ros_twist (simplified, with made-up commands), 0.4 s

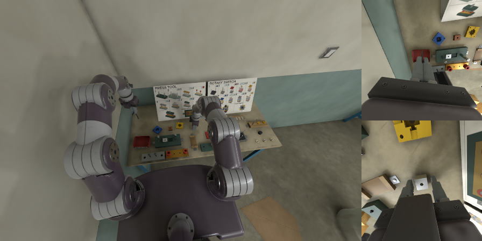R 530 -196 23, 0 0 -100, 98 -20 0, 48. L 544 219 278, 1 0 -100, -31 -95 -1, 4. Camera 15 -10 887, 56 -8 -82, -14 -99 0

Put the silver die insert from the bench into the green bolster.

right_twist: {linear: {x: 0.000, y: 0.000, z: 0.000}, angular: {x: 0.00, y: 0.00, z: 0.00}}
right_gripper: {position: 0.000}
left_twist: {linear: {x: 0.000, y: 0.000, z: 0.000}, angular: {x: 0.00, y: 0.00, z: 0.00}}
left_gripper: {position: 0.000}
